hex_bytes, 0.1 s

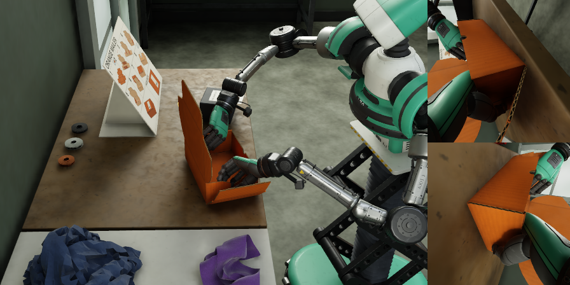R -36 977 1437, -74 65 -16, 27 8 -96, 4, tips 15 39 123, 20 58 124, 4 58 125, -13 58 121, -27 58 109. L 40 978 1217, -74 61 -28, 29 -9 -95, 4, tips 16 -35 124, 22 -54 126, 4 -54 124, -13 -54 121, -27 -50 108. Base. Camera 1011, 0 56 83, 100 -1 0

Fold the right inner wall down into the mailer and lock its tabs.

7FC8017FE80480A7FAFFF80080080080080080080080080080080080080080080079081578282983B7D1BBF7F983E8027F97BF8048007B68068007CE8007FD79B806800800800
